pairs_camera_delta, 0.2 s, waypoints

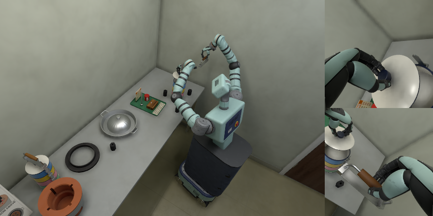R 374 -444 1696, 2 75 66, -81 -37 45, 15, tips 12 25 104, 18 52 105, 3 52 106. L 157 -314 1725, -14 59 79, 49 74 -47, 20, tips 13 -23 105, 18 -56 106, 4 -55 105. Base. Camera 1312, 8 -70 -71

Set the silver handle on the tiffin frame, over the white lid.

R: position x=+0 y=+0 z=+1 rotation rx=-0.1 ry=-0.1 rz=-0.1 grip=-14 thumb thumb_x=+1 thumb_y=+14 thumb_z=-4 index index_x=+0 index_y=-9 index_z=-3 middle middle_x=+1 middle_y=-5 middle_z=-2 | L: position x=-1 y=-1 z=+1 rotation rx=+0.0 ry=-0.4 rz=-0.1 grip=-14 thumb thumb_x=+2 thumb_y=-16 thumb_z=-4 index index_x=-1 index_y=+10 index_z=-3 middle middle_x=+0 middle_y=+3 middle_z=-1 | base forward=-3 left=+15 turn_left=-2.9
